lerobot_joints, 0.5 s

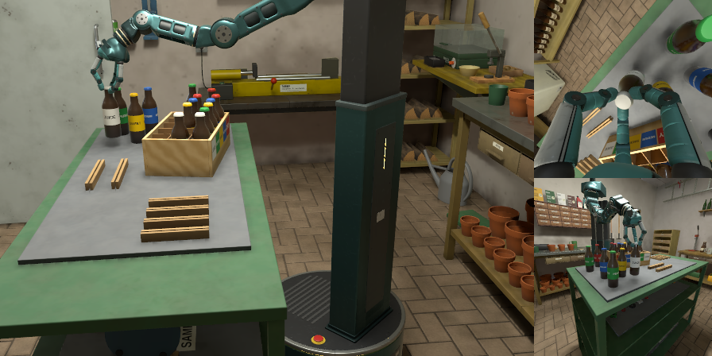R joints -39 56 49 24 -53 152, 586 472 1067, 14 26 -96, -46 -84 -29, 20, tips 0 -17 150, 16 9 151, -16 9 151. Torso joints 761. Base. Camera -983 1427 1422, 63 -69 -36, -74 -67 -1
{"j1.pos": -38.8, "j2.pos": 56.1, "j3.pos": 49.1, "j4.pos": 23.8, "j5.pos": -52.7, "j6.pos": 152.3, "grip.pos": 13, "thumb_x.pos": 0.0, "thumb_y.pos": -17.3, "thumb_z.pos": 150.2, "index_x.pos": 16.4, "index_y.pos": 9.5, "index_z.pos": 150.7, "middle_x.pos": -15.9, "middle_y.pos": 9.2, "middle_z.pos": 150.9, "t1.pos": 760.9, "forward.pos": 0.0, "left.pos": 0.0, "turn_left.pos": 0.0}

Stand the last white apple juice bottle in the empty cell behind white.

{"j1.pos": -44.2, "j2.pos": 53.0, "j3.pos": 68.5, "j4.pos": 30.0, "j5.pos": -72.2, "j6.pos": 149.4, "grip.pos": 3, "thumb_x.pos": 0.0, "thumb_y.pos": 6.5, "thumb_z.pos": 135.6, "index_x.pos": -15.9, "index_y.pos": -9.1, "index_z.pos": 125.9, "middle_x.pos": 16.3, "middle_y.pos": -9.4, "middle_z.pos": 126.1, "t1.pos": 761.0, "forward.pos": 0.0, "left.pos": 0.0, "turn_left.pos": 0.0}
